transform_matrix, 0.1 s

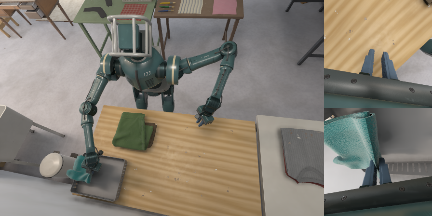R 695 -274 932, 33 -35 -88, 14 94 -32, 8. L 314 399 1032, 25 -25 -94, -85 -52 -8, 18. Base. Camera 694 328 2035, -41 -17 -90, -15 98 -11
right matrix: -0.934 0.136 0.330 0.695 0.012 0.936 -0.352 -0.274 -0.357 -0.325 -0.876 0.932; gripper: 0.008
left matrix: 0.462 -0.852 0.247 0.314 -0.817 -0.517 -0.254 0.399 0.344 -0.084 -0.935 1.032; gripper: 0.018
base: 0.000 0.000 0.000

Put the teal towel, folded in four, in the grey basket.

right matrix: -0.934 0.137 0.331 0.696 0.008 0.932 -0.362 -0.262 -0.358 -0.336 -0.871 0.921; gripper: 0.005
left matrix: 0.461 -0.852 0.248 0.314 -0.817 -0.516 -0.256 0.398 0.346 -0.084 -0.934 1.032
